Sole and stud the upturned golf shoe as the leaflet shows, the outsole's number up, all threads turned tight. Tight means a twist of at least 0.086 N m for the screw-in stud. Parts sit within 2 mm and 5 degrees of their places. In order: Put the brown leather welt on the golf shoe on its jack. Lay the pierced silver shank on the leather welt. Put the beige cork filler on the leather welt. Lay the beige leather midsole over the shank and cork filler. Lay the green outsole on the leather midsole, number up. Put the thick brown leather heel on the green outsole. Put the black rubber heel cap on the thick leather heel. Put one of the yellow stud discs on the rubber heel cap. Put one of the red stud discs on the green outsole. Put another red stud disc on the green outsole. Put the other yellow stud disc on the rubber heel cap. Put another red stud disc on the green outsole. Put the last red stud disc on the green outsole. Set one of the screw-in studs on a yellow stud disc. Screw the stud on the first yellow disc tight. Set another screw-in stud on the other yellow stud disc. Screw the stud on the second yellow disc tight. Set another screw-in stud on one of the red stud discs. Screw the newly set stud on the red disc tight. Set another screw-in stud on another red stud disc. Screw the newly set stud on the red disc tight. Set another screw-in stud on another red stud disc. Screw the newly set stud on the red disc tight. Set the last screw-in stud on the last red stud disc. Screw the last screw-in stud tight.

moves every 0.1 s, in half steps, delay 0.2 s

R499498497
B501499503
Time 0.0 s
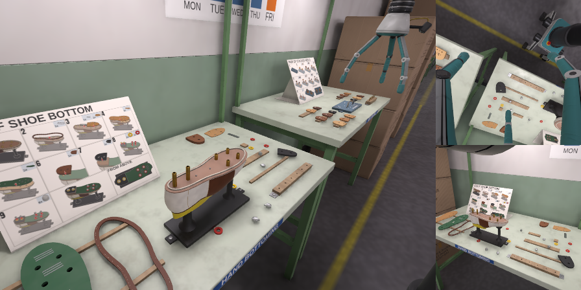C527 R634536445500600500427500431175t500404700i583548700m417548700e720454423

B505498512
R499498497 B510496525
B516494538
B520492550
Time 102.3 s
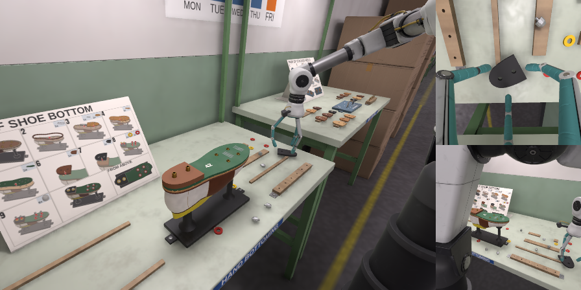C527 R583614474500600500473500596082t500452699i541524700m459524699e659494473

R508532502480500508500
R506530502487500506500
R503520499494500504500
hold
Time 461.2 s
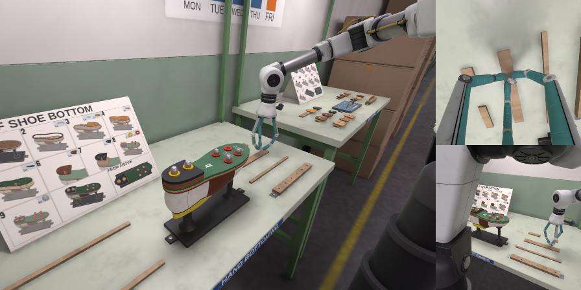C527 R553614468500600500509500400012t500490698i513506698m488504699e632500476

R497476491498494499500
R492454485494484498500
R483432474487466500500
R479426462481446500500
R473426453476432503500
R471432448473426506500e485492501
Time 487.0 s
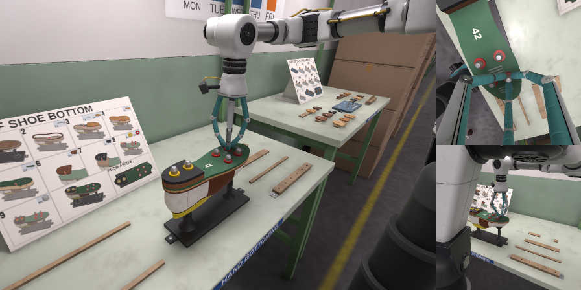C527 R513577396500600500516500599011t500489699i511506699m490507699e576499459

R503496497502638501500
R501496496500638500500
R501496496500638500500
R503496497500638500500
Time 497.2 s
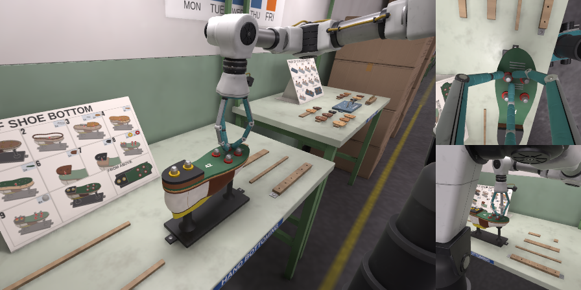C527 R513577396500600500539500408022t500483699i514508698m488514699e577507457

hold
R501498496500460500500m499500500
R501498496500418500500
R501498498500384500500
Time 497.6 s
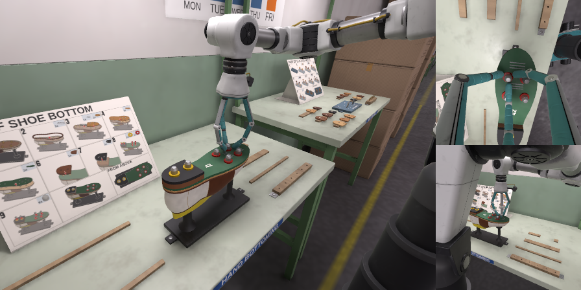C527 R513577396500600500539500408023t500482699i515509699m485510699e577507457

R501498498501376498500
R501498498500374500500m500499500
R501498496500374500500
R501498496500372500500
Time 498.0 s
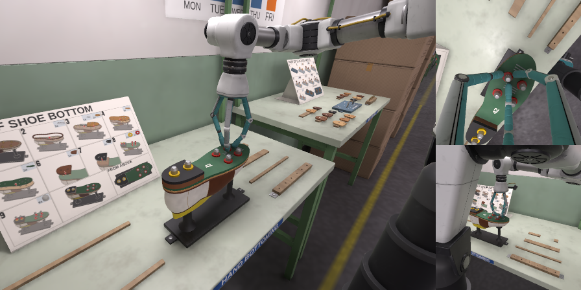C527 R513577397500600500587500450023t500482699i515509699m484510699e577505458

R501498496500372500500e499478504
R501498496500372500500
R499496497500374500500
R503498499500374500500
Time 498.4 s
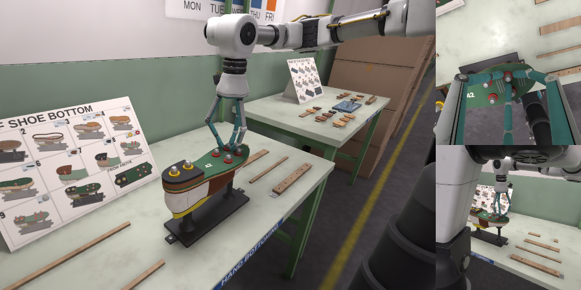C527 R513577396500600500599500514023t500482699i515509699m484509699e577503458

R501498498500380500500
R501498498500414500500
hold
hold
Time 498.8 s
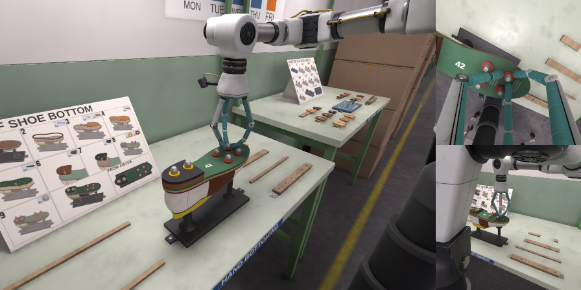C527 R513577396500600500558500582023t500482699i515509699m484509699e576499458

hold
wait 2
R499498496t500502500i498499500m502499500
Rt500504500i497498500m503498500
Ri496498500m503498500
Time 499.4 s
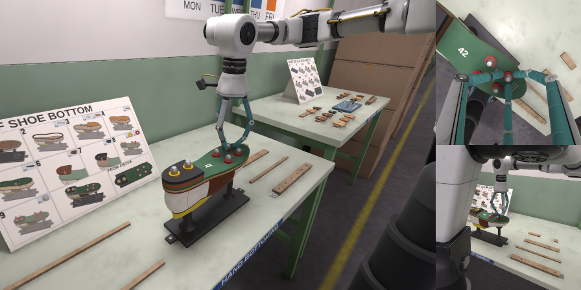C527 R513577396500600500548500588022t500482699i515509699m485509699e576499458

Rt500504500i496498500m503498500
Rt500504500i496498500m503498500
Ri501500500m504498500
Rt500499500i499499500m501500500
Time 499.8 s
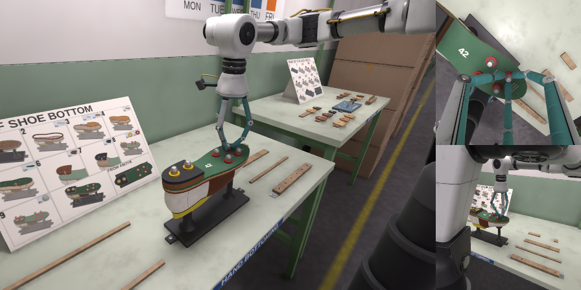C527 R513577396500600500548500588014t500487699i512507699m488507699e576499458

Rt500505498i491495497m508496497
Rt500510496i484491494m514492494
Rt500511496m514492494
hold
Rt500509497
hold
Rm514493495
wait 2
R501498496500524500500
R501498496500550500500
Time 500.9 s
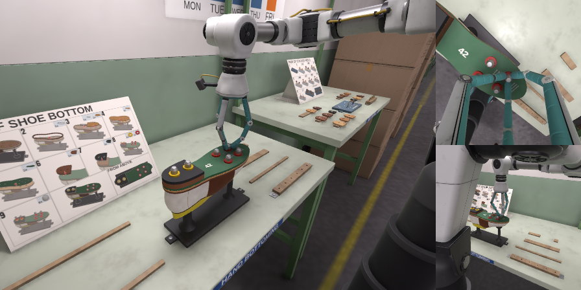C527 R513577396500600500548500588011t500489698i511506699m489506699e576499458

R501498498500570500500
R501498498500574500500
R501498498500576500500i484495494m511491495
R501498498500576500500
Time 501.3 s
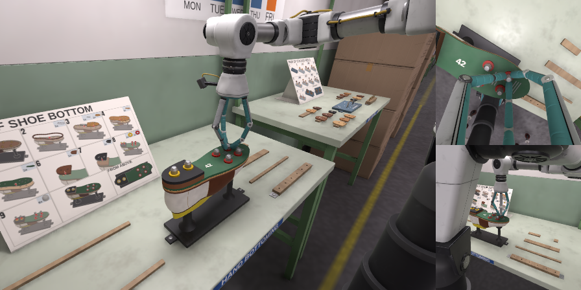C527 R513577396500600500570500571011t500489698i512504699m491507699e576500458

R501498498500576500500i482498494m509488495
R501498496500572500500
R501498496502552501500i483501495m508485495
Rt500510497i481502494m509483494
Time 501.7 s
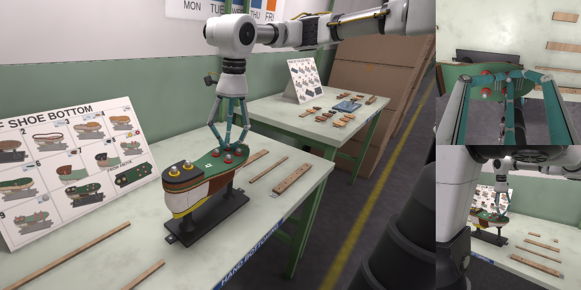C527 R513577396500600500596500529010t500489698i512501699m492509699e576502458

Rt500512496i478502493m510481493
Rt500514495i476502492m512479492
Ri475502491m512478491
Rt500510496i484497494m510483493
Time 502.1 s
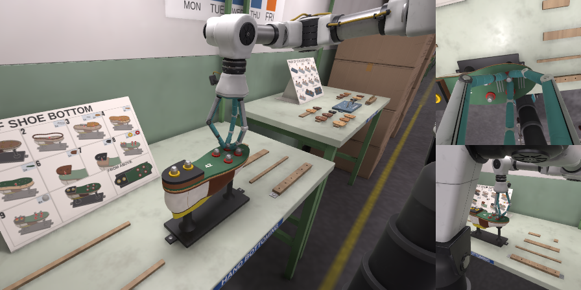C527 R513577396500600500598500517010t500490698i511501699m492509699e576502458

Rt500503499i494501498m503494498
Rt500499500i501500500m500501500
Rt500499500i501502500m499501500
Rt500498500i501502500m498501500
Rt500498500i501502500m498501500
Rt500496500i503503500m496501500
Rt500498500
Rt500498500i502503500m497500500
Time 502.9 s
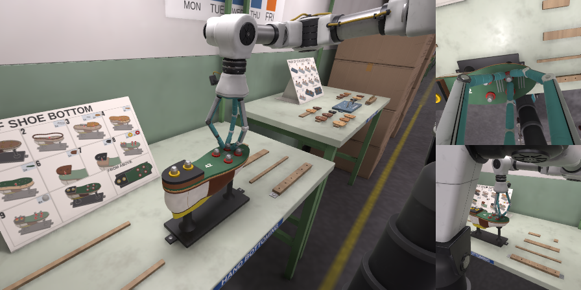C527 R513577396500600500598500517016t500486698i515502699m490511699e576502458

Rt500498501i500504501m497499501
R501494498t500495501i502505501m495500501
R501476498t500490501i507507501m491503501
R501454496t500486500i511509500m488506500
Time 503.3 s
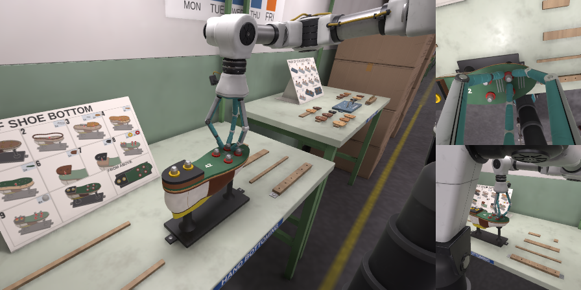C527 R513577396500600500598500517024t500482699i517507699m485511700e576502458

R501428496t500485500i513509500m486507500
R503410497
R501398496
R501398496
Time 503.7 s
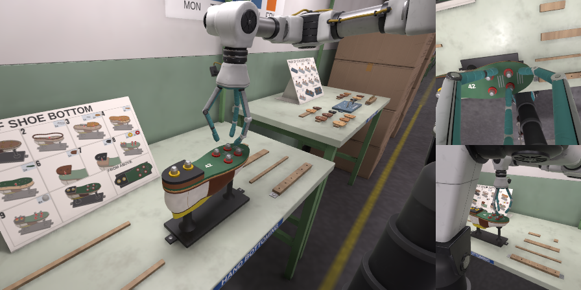C527 R513569396500600500599500517054t500466699i529516700m471517700e576500458

R501412496
R501432496
R501458496
R501478498
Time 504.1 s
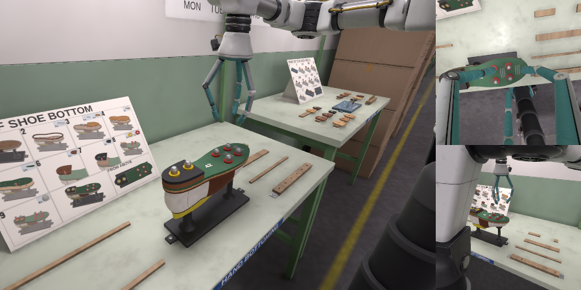C527 R513553396500600500599500517060t500464699i531518700m468518700e575492459

hold
hold
hold
hold
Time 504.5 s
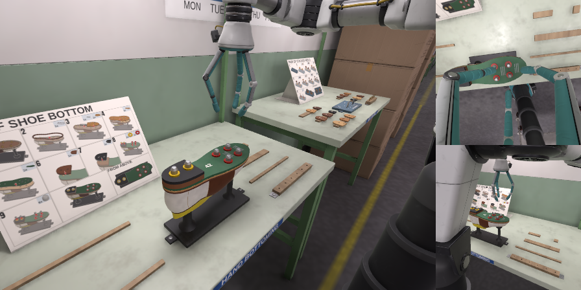C527 R513549396500600500598500517060t500464699i531518700m468518700e574489459

hold
hold
hold
hold
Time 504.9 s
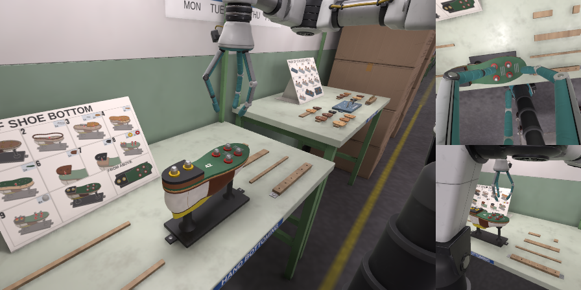C527 R513549396500600500598500517060t500464699i531518700m468518700e574489459

hold
hold
hold
hold
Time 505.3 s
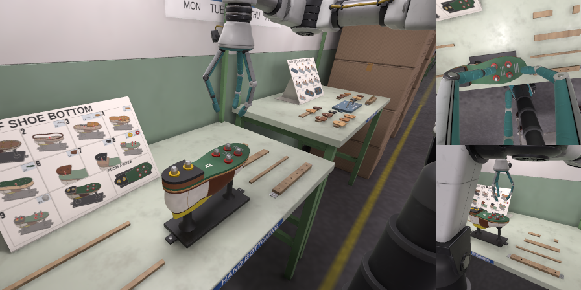C527 R513549396500600500598500517060t500464699i531518700m468518700e574489459

done
